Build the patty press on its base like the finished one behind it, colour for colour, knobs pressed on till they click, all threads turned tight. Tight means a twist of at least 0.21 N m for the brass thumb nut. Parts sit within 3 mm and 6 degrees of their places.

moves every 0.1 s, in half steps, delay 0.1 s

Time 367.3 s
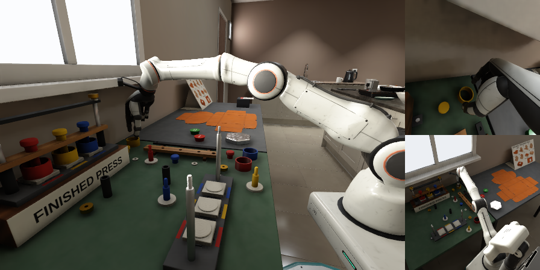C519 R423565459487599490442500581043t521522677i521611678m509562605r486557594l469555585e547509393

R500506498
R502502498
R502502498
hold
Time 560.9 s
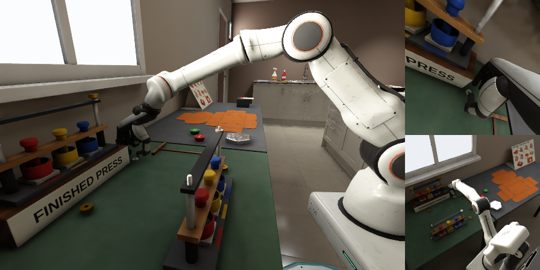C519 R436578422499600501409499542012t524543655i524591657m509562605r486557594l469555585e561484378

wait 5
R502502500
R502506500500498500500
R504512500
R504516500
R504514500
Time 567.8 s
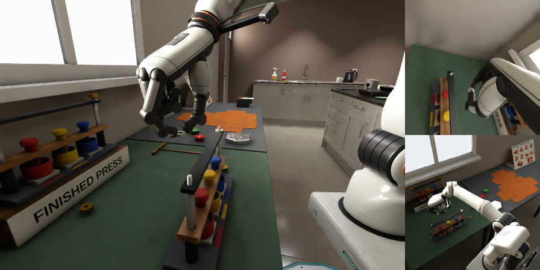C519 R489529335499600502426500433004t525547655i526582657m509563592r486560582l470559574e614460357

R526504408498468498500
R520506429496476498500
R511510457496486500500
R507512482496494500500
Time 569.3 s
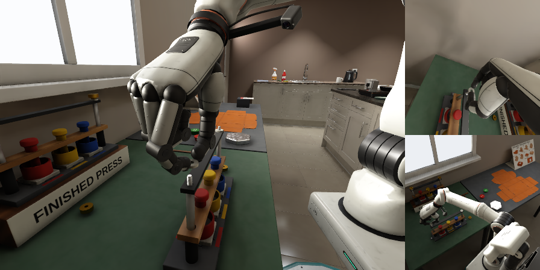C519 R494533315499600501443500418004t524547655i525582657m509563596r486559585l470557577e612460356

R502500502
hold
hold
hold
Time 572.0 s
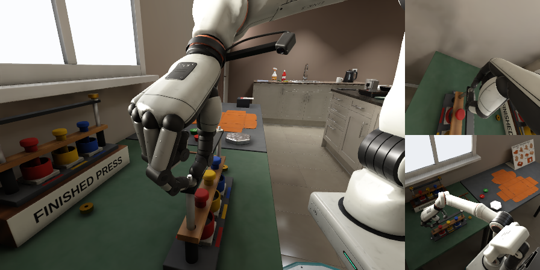C519 R494541315499600501443500418004t524547655i525582657m509563596r486559585l470557577e610461356

Rt500498500i500502500
Rt500497500i500503500
Rt500496500i499504500
Rt500496500i499508500m500500503r500500503l500500502
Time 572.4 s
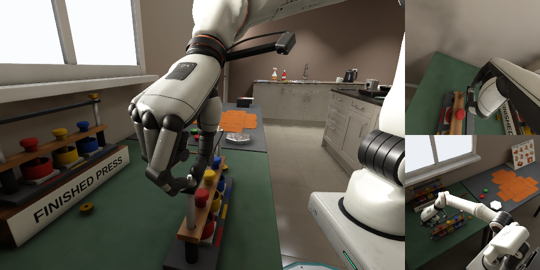C519 R494541315499600501443500418007t524545655i526584657m509563596r486559585l470557577e610461356

Rt500498500i498508500m500498505l500499505
Ri499504500m500498506l500499506
Rm499500506r500500503l501498504
R502494502i500498500r500500503l501500502
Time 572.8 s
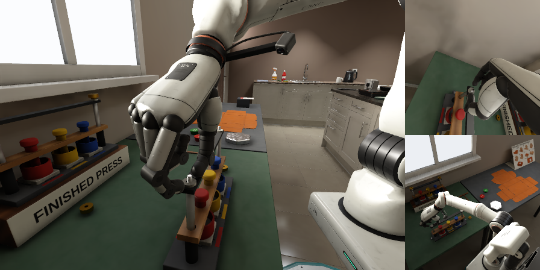C519 R494541315499600501443500418013t524542655i524592657m509561602r486559588l469556582e610461356

R502488502l501500502
R502476502m500500502r500500503
R502464500r500499502
R502454500m500500501
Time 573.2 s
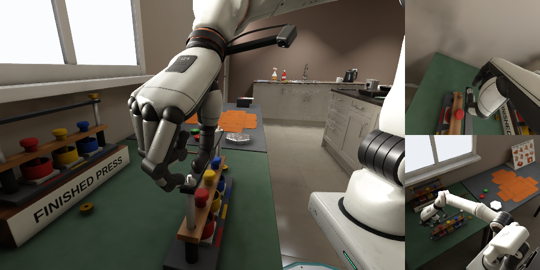C519 R494538315499600501443500418012t524542655i524591657m509562605r486558592l470555585e611460356

R500454502r500499501
R500460502
R502474502
R502486500
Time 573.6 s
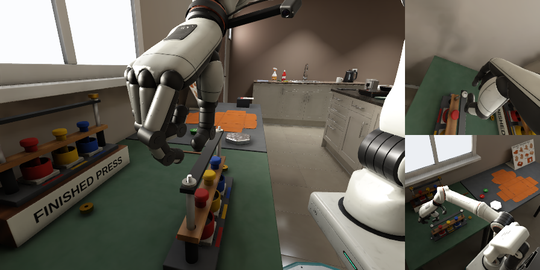C519 R494529315499600501443500418012t524542655i524591657m509561605r486557593l470555585e612460356

hold
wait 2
Rt501499501i500502502
Rt501491510i498513513
Rt500474521i496535521
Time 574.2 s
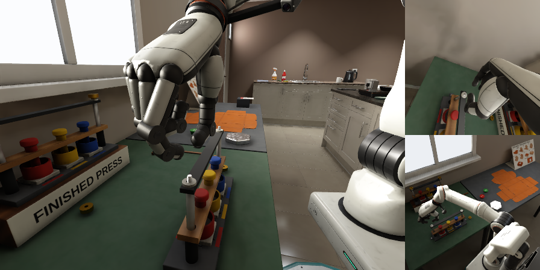C519 R494528315499600501443500418013t524542655i524591658m509561605r486557593l470555585e612460356

Rt499457520i496548516
Rt498454509i500540505
Rt497469500
Ri501507498
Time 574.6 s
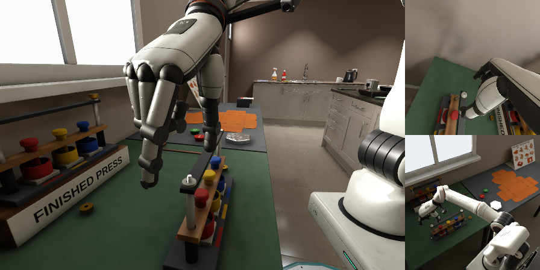C519 R494528315499600501443500418080t524500678i520641678m509562605r486557593l470555585e612460356

Rt499494499i500503499
hold
hold
hold
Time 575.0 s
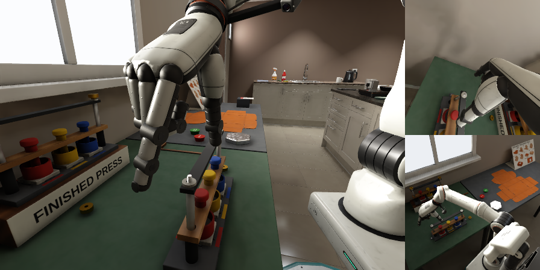C519 R494528315499600501443500418099t522484675i521649676m509562605r486557593l470555585e612460356

hold
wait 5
R501498514t500507501i500489502
R500498530500504498500t500513501i500483502
R499498556498508498500t500515501i500484501
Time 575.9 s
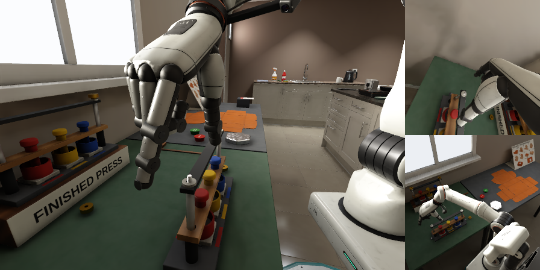C519 R494528317499600501443500418093t522487676i521642678m509562605r486557593l470555585e612460356

R497498580498512498500i500488500
R494496601498516496500i500488500
R493494613498518496500i500488500
R493494621498520496500t499500498i500488500
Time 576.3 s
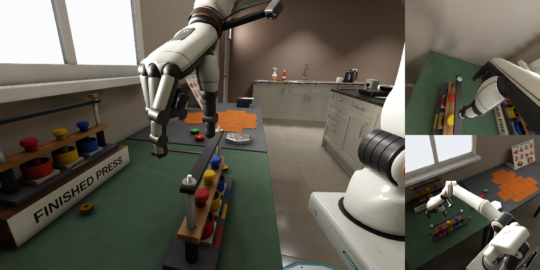C519 R493527335501600498435499424069t522502678i521623678m509562605r486557593l470555585e613460357

R495496621498520496500t500507500i500488500
R501498620498518496500t500512500i500488500
R507498620498518496500t500511500i500488500
R515500617498520494500t500510500i500488500
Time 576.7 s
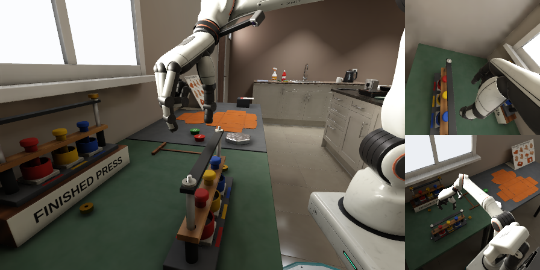C519 R493527361503600494425498434054t522510677i522608678m509562605r486557593l470555585e611460359

R523504615498520494500t500511500i500495500
R531510610500518496500t500511500i500495500
R534520602500518496500t500511500
R537540580500516496500t500511500
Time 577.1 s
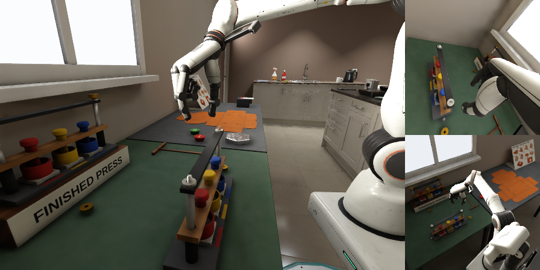C519 R498528385504599491416498446037t522522677i522600678m509562605r486557593l470555585e610461361

R540562562500512496500t500511500
R545584541500508496500t500507499i500490498m500500499r500500499l500500499
R546598525502506498500t500501500i500499500m500501500r500500501l500500499
R547604517502504498500t500503499i500498499
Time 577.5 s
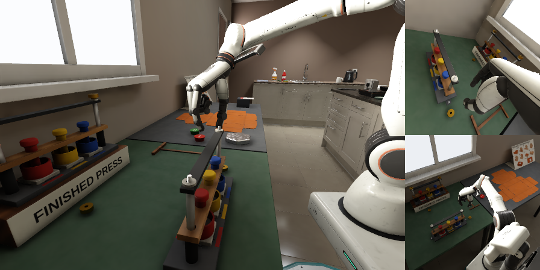C519 R507544397505599488411499454023t522534676i522594677m509561605r486557593l470555584e610461362

R545600515502504498500t501512498i501492498m500500498r500500498l500500498
R539588514t500501500i499502500m500500501r499500500l500500501
R531570510500502500500t500502500i500499500m500499500l501500500
R518546505t499495501i499507501m500500502l501500501
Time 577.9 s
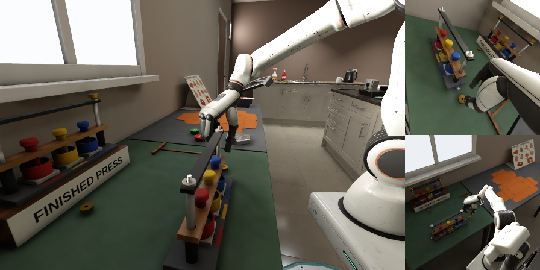C519 R516564401506599488410500456017t522539676i522593677m509562604r486557593l469555584e610461363

R510526501502502500500r500500501
R504514502
R502508500
R500506500
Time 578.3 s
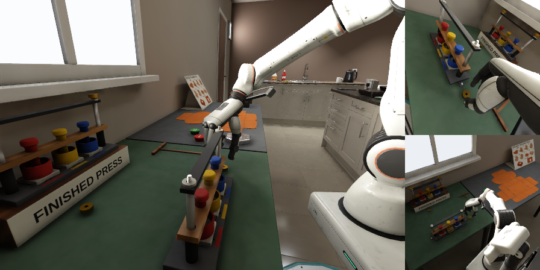C519 R518570401506599488410500457022t521536676i522597677m509562606r486557594l470555584e609461365

hold
hold
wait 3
R500500498
hold
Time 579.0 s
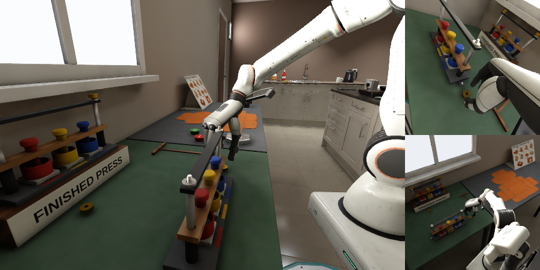C519 R518571401506599489410500457022t521536676i522597677m509562606r486557594l470555584e609461365

hold
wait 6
R502504500
R502512498
R502522498
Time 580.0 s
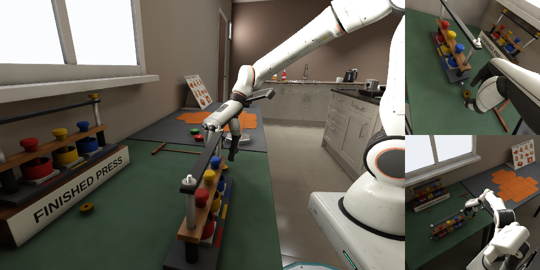C519 R518572401506599489410500457022t521536676i522597677m509562606r486557594l470555584e609461365

R502528500
R502524500
R502516498
R500506498500500500500
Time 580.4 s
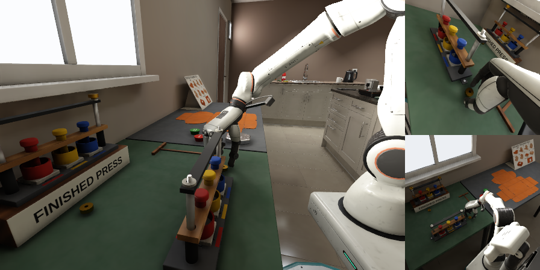C519 R518577401506599489410500457022t521536676i522597677m509562606r486557594l470555584e607461367

R500500500
hold
Rt500503500
Rt500505500i500497500
hold
